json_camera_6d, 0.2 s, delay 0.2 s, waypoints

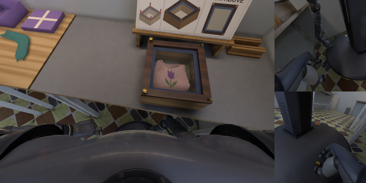R 133 372 869, 8 75 66, -98 18 -9, 18, tips 15 23 124, 15 70 125, 6 43 75, -10 40 66, -22 39 59. L -236 225 589, 0 41 91, -97 23 -10, 28, tips 15 -25 125, 23 -68 126, 6 -69 126, -10 -40 66, -21 -39 60. Base. Head 0 66. Camera 1227, 0 -41 -91
{"right": {"position": [0.133, 0.372, 0.869], "rotation": [0.182, 0.639, -0.747, -0.980, 0.178, -0.087], "gripper": 0.018, "thumb": [0.015, 0.023, 0.124], "index": [0.015, 0.070, 0.125], "middle": [0.006, 0.043, 0.075], "ring": [-0.010, 0.040, 0.066], "little": [-0.022, 0.039, 0.059]}, "left": {"position": [-0.236, 0.225, 0.589], "rotation": [0.257, 0.883, -0.394, -0.966, 0.235, -0.104], "gripper": 0.028, "thumb": [0.015, -0.025, 0.125], "index": [0.023, -0.068, 0.126], "middle": [0.006, -0.069, 0.126], "ring": [-0.010, -0.040, 0.066], "little": [-0.021, -0.039, 0.060]}, "base": [0.000, 0.000, 0.000], "head": [-0.001, 1.151]}

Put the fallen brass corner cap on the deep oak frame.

{"right": {"position": [0.134, 0.374, 0.871], "rotation": [0.182, 0.639, -0.747, -0.980, 0.178, -0.087], "gripper": 0.017, "thumb": [0.015, 0.026, 0.124], "index": [0.015, 0.069, 0.125], "middle": [0.006, 0.043, 0.075], "ring": [-0.010, 0.040, 0.067], "little": [-0.021, 0.039, 0.059]}, "left": {"position": [-0.236, 0.224, 0.589], "rotation": [0.257, 0.882, -0.394, -0.966, 0.235, -0.104], "gripper": 0.029, "thumb": [0.015, -0.025, 0.125], "index": [0.023, -0.068, 0.126], "middle": [0.006, -0.069, 0.126], "ring": [-0.010, -0.040, 0.066], "little": [-0.021, -0.039, 0.058]}, "base": [0.000, 0.000, 0.000], "head": [0.001, 1.150]}
